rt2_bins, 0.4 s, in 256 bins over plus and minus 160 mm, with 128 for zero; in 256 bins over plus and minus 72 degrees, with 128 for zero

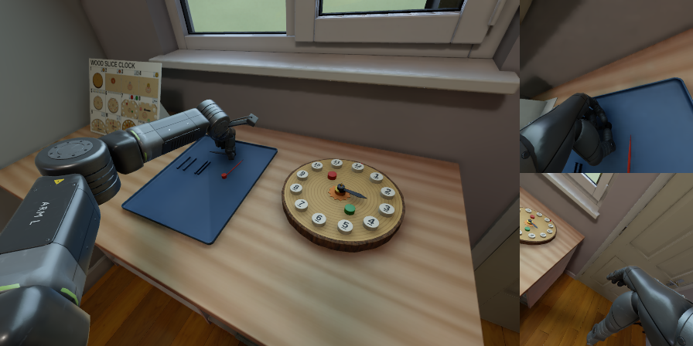R 300 -379 362, 1 0 -100, 100 0 1, 96, tips 15 -12 123, 21 106 124, 4 106 125, -13 107 122, -28 104 102. L 680 471 1, -1 0 -100, -87 -50 1, 4, tips 17 -33 106, 18 -59 108, 7 -44 66, -10 -41 59, -21 -40 53. Base. Head 29 30. Camera 173 43 467, 64 41 -65, 47 -88 -10

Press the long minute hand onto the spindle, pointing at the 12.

0 128 128 128 128 128 128 0 128 128 128 128 128 128 128 128 128 128 128 128 128 128 128 120 128 129 128 128 124 254 128 128 128 128 128 128 128 128 128 128 128 128 128 128 128 128 128 128 128 128
